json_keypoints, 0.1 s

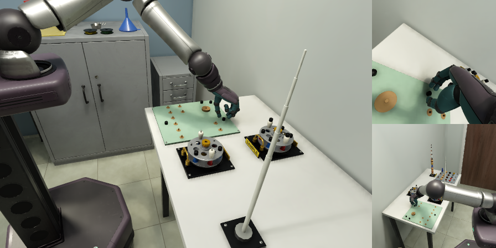R 652 -199 27, 0 0 -100, 92 -39 0, 21, tips 15 29 124, 23 64 125, 6 65 126, -10 40 66, -21 39 60. Base. Camera 151 -760 486, 42 71 -57, 87 -48 4
{"arm": {"points": [652.2, -198.5, 146.9, 633.2, -190.5, 26.9, 670.9, -206.6, 26.8], "thumb": [15.1, 28.6, 124.3], "index": [23.3, 64.4, 125.4], "middle": [6.2, 64.7, 125.5], "ring": [-9.8, 40.0, 66.2], "little": [-21.0, 38.8, 59.5]}, "base": [0.0, 0.0, 0.000]}

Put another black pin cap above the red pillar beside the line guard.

{"arm": {"points": [652.0, -198.9, 134.4, 633.1, -190.7, 14.4, 670.7, -206.9, 14.4], "thumb": [15.0, 29.1, 124.0], "index": [23.3, 64.6, 125.4], "middle": [6.2, 64.8, 125.5], "ring": [-9.9, 40.1, 65.5], "little": [-20.8, 38.7, 59.6]}, "base": [0.1, 0.0, 0.000]}
